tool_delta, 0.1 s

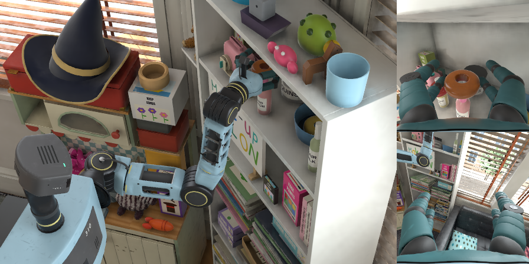R -279 1291 480, 78 11 62, 62 -26 -74, 112, tips 19 -66 131, 19 66 131, -19 66 131, -19 -66 131. L 107 1061 1257, 54 9 84, 84 0 -54, 81, tips 19 49 131, 19 -49 131, -19 -41 132, -19 38 132. Camera 2695, -5 72 69, 100 6 0

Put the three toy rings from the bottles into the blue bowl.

R500500500500500500500 L501499500499501500501t500500500i500500500m500509500r500491499
